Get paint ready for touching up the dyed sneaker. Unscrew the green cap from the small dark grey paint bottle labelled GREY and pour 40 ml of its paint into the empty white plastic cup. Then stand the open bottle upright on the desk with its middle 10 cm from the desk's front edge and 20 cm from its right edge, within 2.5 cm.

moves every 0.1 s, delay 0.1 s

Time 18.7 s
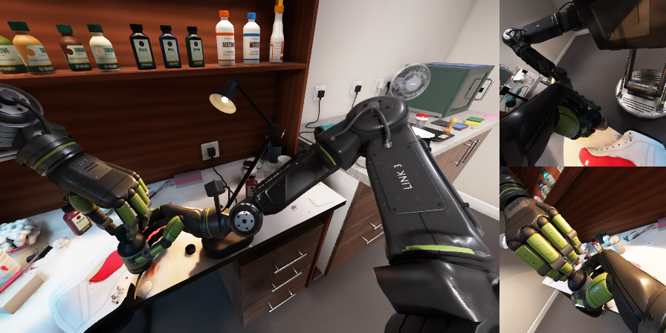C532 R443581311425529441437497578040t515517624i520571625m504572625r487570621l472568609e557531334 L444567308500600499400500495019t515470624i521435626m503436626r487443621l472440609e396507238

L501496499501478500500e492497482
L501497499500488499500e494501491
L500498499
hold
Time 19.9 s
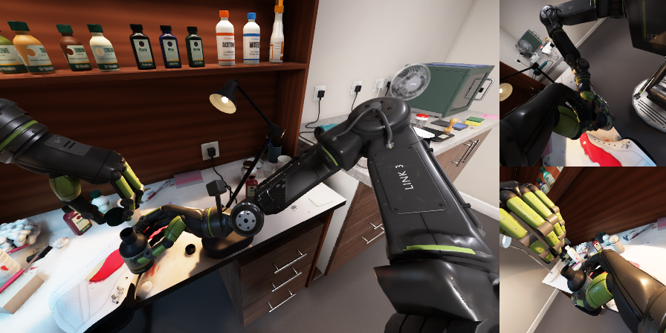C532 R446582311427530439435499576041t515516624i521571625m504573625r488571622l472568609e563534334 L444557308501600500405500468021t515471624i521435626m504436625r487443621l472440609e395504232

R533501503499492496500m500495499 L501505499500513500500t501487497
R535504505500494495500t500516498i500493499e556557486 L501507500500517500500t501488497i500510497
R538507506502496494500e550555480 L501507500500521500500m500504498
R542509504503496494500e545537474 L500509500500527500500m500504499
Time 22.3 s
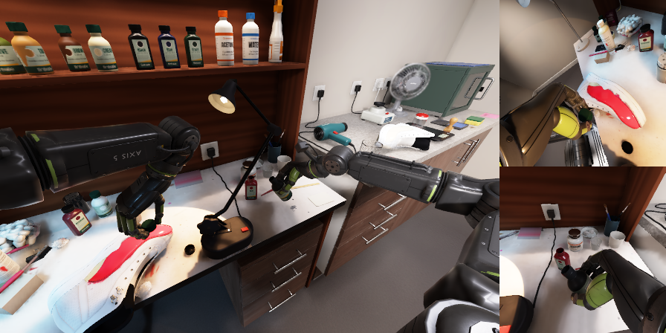C533 R526603387444583497497502600041t515516625i521572625m503573625r488571622l472568609e607558307 L441587328500600499585500552021t515472624i521435626m504436626r487443621l472440609e424528277

R522493542512521499500 L494508523501537501500e487515500
R522493542512521497500 L494509525501537501500e486515499
R523492541512521495500 L494510526500537500500e486512498
R522492540512521493500 L493511529500537500500e487508496
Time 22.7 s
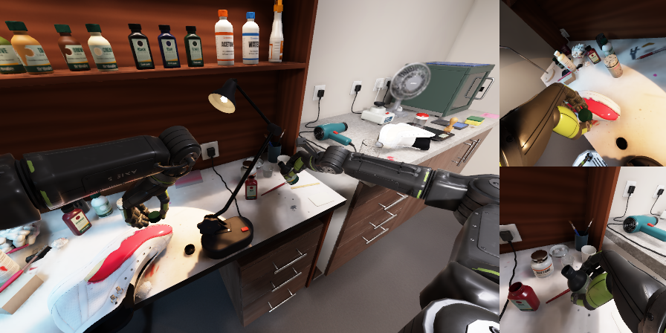C533 R538601410452582532532482593041t515516625i521572625m503573625r488570622l472568609e603559313 L439591340500600500600500491021t515472624i521435626m504436626r487443621l472440609e416537277

R522493538512521491500 L491513533501538500500
R521494537511520488500 L491517537501536500500
R520494536510519487500e471502525 L490520539501532500500t503488497
R518496537509520487500e464502527 L489524540501527500500
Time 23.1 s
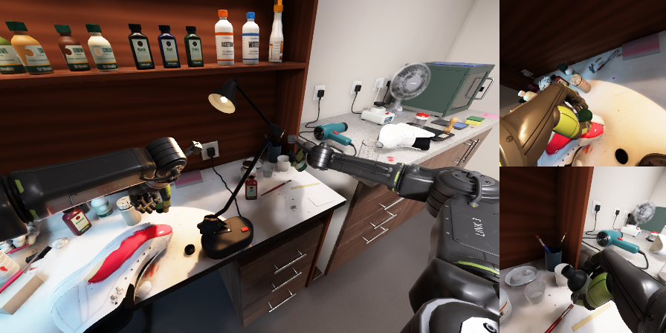C533 R550598428478580556553461575041t515516625i521571625m503573625r488570622l472568609e593560322 L435598356500600499580500440021t515472624i521435626m504436626r487443621l472440609e412543276

R516498538509520486500e456505528 L489528538501519499500
R511506532506516486500 L491532533501511499500e518535513
R505516524502511486500 L493534527501505500500e522541512
R501519514499506485500 L495535518e523536508
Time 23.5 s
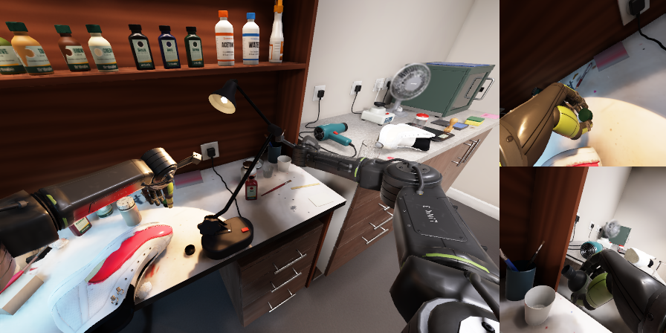C533 R557599442506575566561445557041t515516625i521571625m503573625r488570622l472568609e579562331 L432609370500600499564499423021t516472624i521435626m504437626r487443621l472440609e417552279

R497514504497502484500 L496530510e519525505
R496507499496501486500 L498524504
R496503498495500488500 L499518501
R497500499496500490500 L500511500
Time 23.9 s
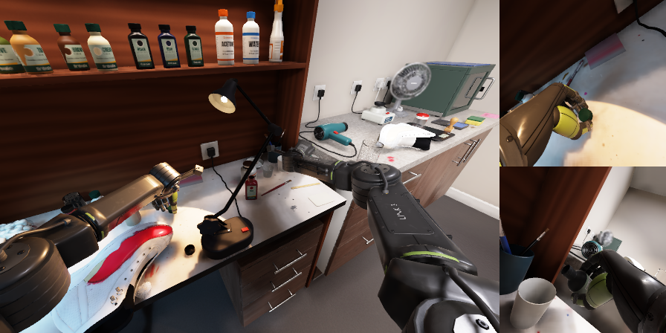C533 R558605446526574562550434556041t515516625i521571625m503573625r488570622l472568609e568566335 L430623376500600499562499422021t516472624i521435626m504437626r487443621l472440609e424564282

R498499499498500493500 L499508499
R498499499499500496500 L500505498t500487497i499509497m500503499
R499498499499500498500 L500503498
hold
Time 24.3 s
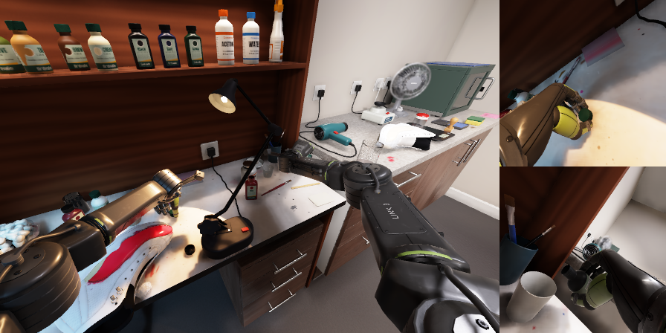C533 R557606446535573559543432559041t515516625i521571625m503573625r488570622l472568609e564566336 L430628376500600500563500422021t515472624i521435626m504437626r487443621l472440609e426567282

hold
hold
hold
R499497498
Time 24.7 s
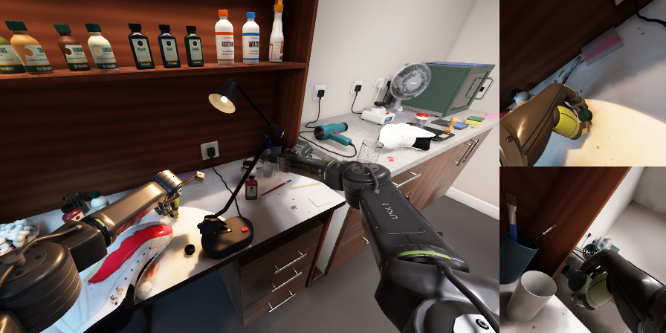C533 R557606446535573559543432560041t515516625i521571625m503573625r488570622l472568609e564566336 L430628377500600500563500422021t514472624i521435626m504436626r487443621l472440609e426567282

R499497497 L499499497
hold
hold
hold
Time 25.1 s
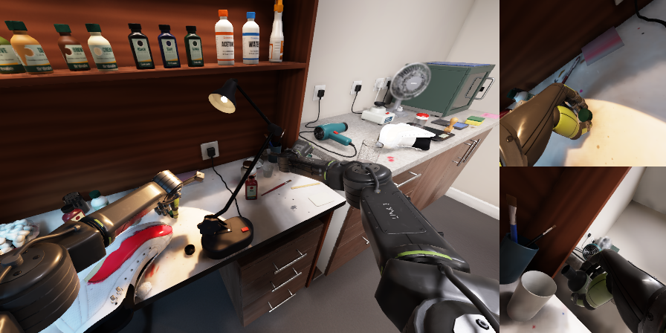C533 R557605446535573559543432560041t515516625i521571625m503573625r488570622l472568609e565566336 L430628376500600500563500422021t514472624i521435626m504436626r487443621l472440609e425567282

hold
hold
hold
L500499498
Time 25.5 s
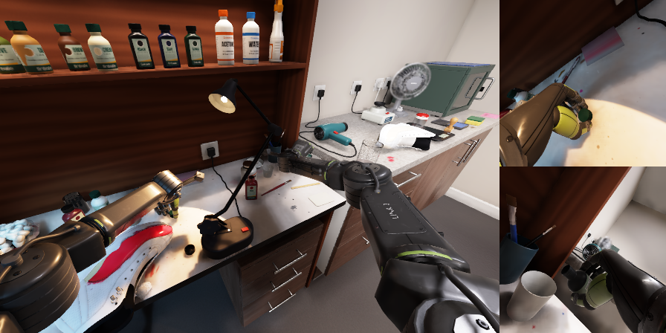C533 R557605446535573559543432560041t515516625i521571625m503573625r488570622l472568609e565566336 L430628376500600500563500422021t514472624i521435626m504436626r487443621l472440609e425567282

hold
R499498500500500499500 Lt502491498i500506499m500503499
R497501504499500496500 Lt500497500i500502500m500501500
R496503506497501492500 Lt500501500i500499500m500499500r500499500l500499500
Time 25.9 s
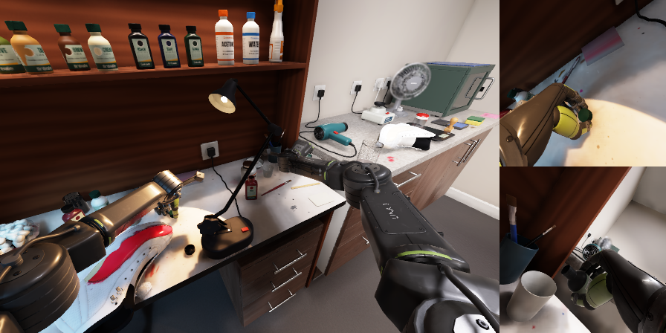C533 R557605446536573558542431560041t515516625i521571625m503573625r488570622l472568609e562567336 L430628376500600500563500422022t515472624i521435626m504436626r487443621l472440609e425567282

R496502504496501491500 Lt500503500i500497500m500496500r500496500l500496500
R498499501497500491500 Lt500505500i500494500m500493500r500493500l500493500
R499498499497500491500 Lt501516499i500483499m501487499r500484500l499483501
R498498498497500492500 L500498498t501513500i499481499m501486499l500487501
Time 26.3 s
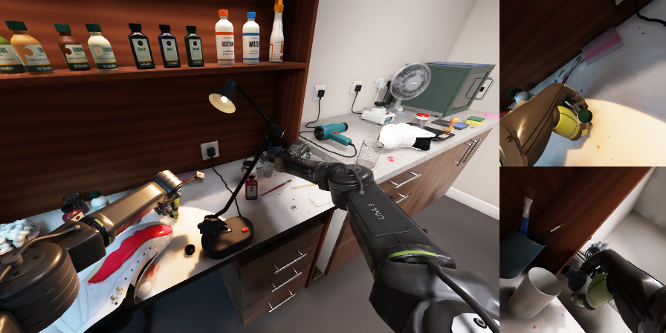C533 R556607448544571555534430563041t515516625i521571625m503573625r488570622l472568609e557568337 L430628376500600500563500422028t514476625i521433626m504433626r487439621l472436609e425567282

R498498498497500492500 L499494498t500508500i499484499r500489500l501487500
R498497499497500491500 L499487498t500501500i500498500m500496500r500491500l501492499
R497496499497500491500 L500480498i500504500
R498493499497500492500 L500474498
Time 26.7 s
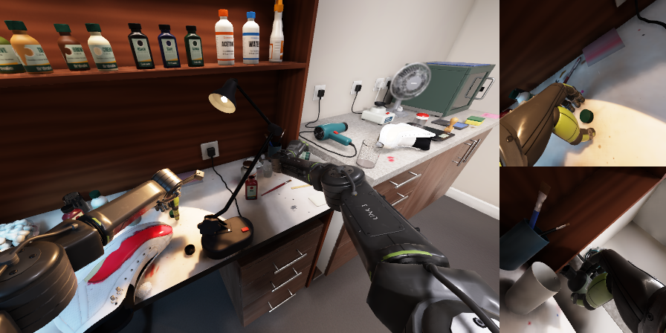C533 R556606448553567551525429566041t515516625i521571625m503573625r488570622l472568609e553569338 L430626376500600500563500422056t515488624i521414625m504419625r487423621l472419610e425566282

R498490499497500492500 L500468496i500503500
R499489498498500492500 L500464493
R499493498 L501462488
R499496498 L501463484
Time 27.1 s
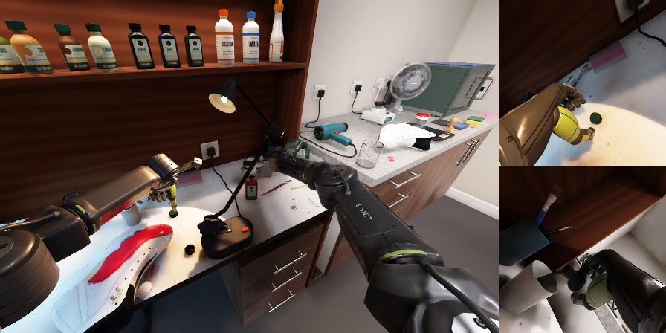C533 R555603448562562548517430569041t515516625i521571625m503573625r488570622l472568609e550569338 L430613375500600500563500422053t515487624i521420625m504419625r487419621l472417609e421558281

L501468483
R500498498500500500500 L501474483
R500498498 L502480486
L501485490
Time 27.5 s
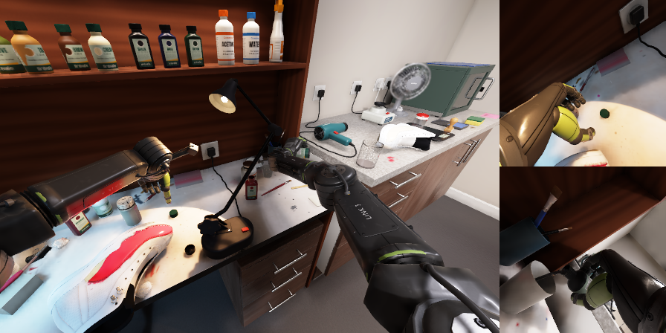C533 R555603449562562548516430569041t515516625i521571625m503573625r488570622l472568609e549569338 L431599369500600500563500422052t515487624i521420625m504419625r487419621l472417609e414550278

L500491494
hold
hold
hold
